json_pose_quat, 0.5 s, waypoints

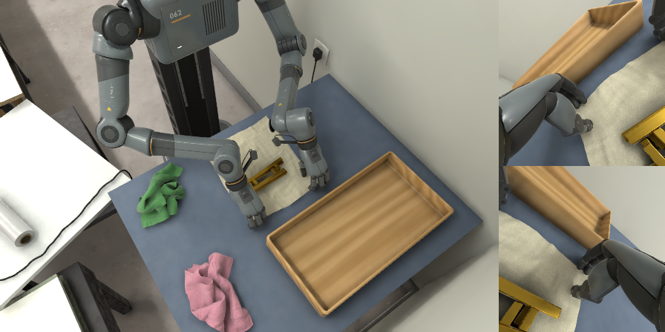R 582 -110 819, 0 1 -100, 100 2 0, 34, tips 16 22 124, 26 72 125, 6 72 125, -15 72 121. L 581 108 817, 0 0 -100, -100 4 0, 33, tips 17 -22 124, 26 -72 125, 6 -71 125, -15 -72 121. Base. Camera 984 -365 1938, -43 26 -87, 54 84 -1
{"right": {"position": [0.582, -0.110, 0.819], "rotation": [0.003, -0.700, -0.714, -0.005], "gripper": 0.034, "thumb": [0.016, 0.022, 0.124], "index": [0.026, 0.072, 0.125], "middle": [0.006, 0.072, 0.125], "ring": [-0.015, 0.072, 0.121]}, "left": {"position": [0.581, 0.108, 0.817], "rotation": [0.001, -0.693, 0.721, 0.000], "gripper": 0.033, "thumb": [0.017, -0.022, 0.124], "index": [0.026, -0.072, 0.125], "middle": [0.006, -0.071, 0.125], "ring": [-0.015, -0.072, 0.121]}, "base": [0.000, 0.000, 0.000]}

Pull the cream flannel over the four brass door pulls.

{"right": {"position": [0.582, -0.110, 0.814], "rotation": [0.002, -0.695, -0.719, -0.004]}, "left": {"position": [0.582, 0.108, 0.815], "rotation": [0.001, -0.696, 0.718, -0.005], "gripper": 0.034, "index": [0.025, -0.072, 0.125]}}
